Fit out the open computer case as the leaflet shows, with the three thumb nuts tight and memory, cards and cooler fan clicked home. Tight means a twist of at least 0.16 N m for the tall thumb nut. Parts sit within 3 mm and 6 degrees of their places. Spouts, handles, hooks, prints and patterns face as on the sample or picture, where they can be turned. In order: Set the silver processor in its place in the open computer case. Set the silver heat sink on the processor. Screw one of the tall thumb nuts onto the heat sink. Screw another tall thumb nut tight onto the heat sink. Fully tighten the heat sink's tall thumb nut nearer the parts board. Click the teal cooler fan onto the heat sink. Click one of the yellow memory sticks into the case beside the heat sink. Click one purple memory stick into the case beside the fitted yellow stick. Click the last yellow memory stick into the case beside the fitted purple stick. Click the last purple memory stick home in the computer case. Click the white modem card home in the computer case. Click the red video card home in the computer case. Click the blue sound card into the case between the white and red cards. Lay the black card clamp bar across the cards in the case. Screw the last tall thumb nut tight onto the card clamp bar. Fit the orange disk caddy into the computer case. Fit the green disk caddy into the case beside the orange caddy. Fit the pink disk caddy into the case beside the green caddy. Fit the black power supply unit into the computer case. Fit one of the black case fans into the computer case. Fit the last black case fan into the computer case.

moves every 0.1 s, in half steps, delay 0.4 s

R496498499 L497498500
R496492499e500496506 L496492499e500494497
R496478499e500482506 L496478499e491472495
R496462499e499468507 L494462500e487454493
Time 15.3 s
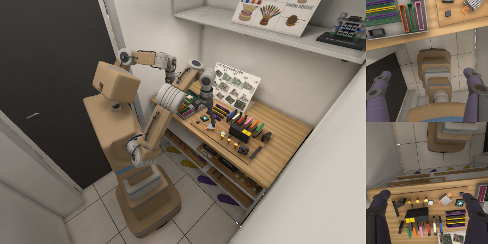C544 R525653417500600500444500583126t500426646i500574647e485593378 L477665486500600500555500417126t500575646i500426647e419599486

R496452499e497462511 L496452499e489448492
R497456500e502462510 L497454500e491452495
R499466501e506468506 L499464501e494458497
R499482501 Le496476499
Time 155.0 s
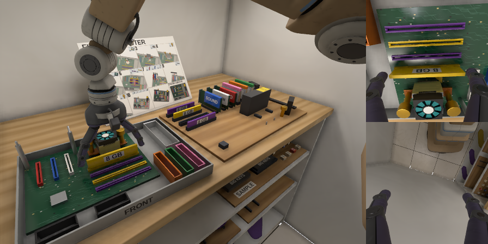C529 R723498320500600500421500561126t500426646i500574647e698439271 L457582357499600501417500444126t500580643i500420643e494472332

L501472496i500501500
L501468496498500498500
L500470498
L498480500498500500500
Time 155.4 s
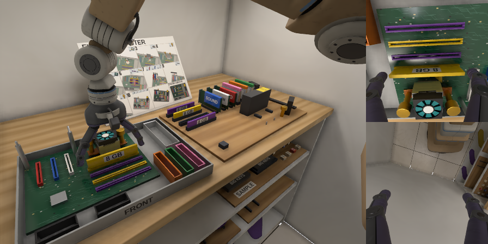C529 R723498320500600500421500561126t500426646i500574647e698439271 L457580357499600501417500444126t500579643i500420643e494471332

hold
hold
L501498496
hold
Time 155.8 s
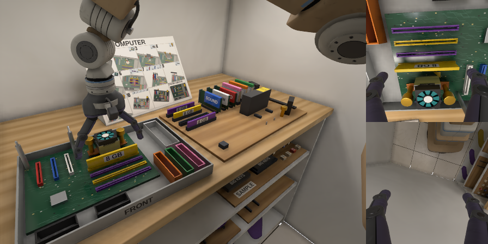C529 R723498320500600500421500561126t500426646i500574647e698439271 L457575357499600500417500444126t500579643i500422643e496468332

hold
L518484512t500502499i500497499
L537472529500498500500
L561474546500496500500
L579486560
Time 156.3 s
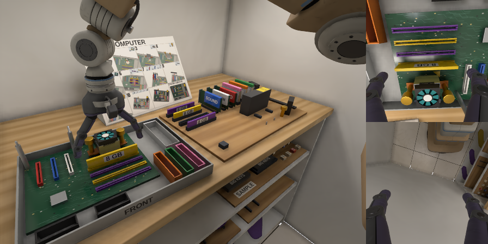C529 R723498320500600500421500561126t500426646i500574647e698439271 L457575357500600500417499444126t500579643i500422643e496468332

L585494570500498498500
L583498570502496498500
L585498568
L585498568500498498500
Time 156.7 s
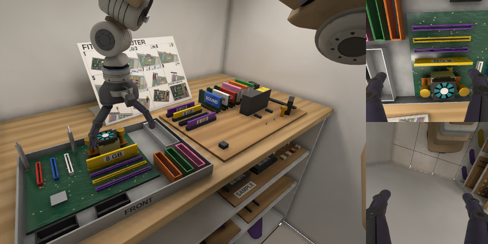C529 R723498320500600500421500561126t500426646i500574647e698439271 L469571367499600499418499442126t500581642i500419643e499463335

L589498571500498498500
L587498570500496498500
L585500568
L585500568502498498500
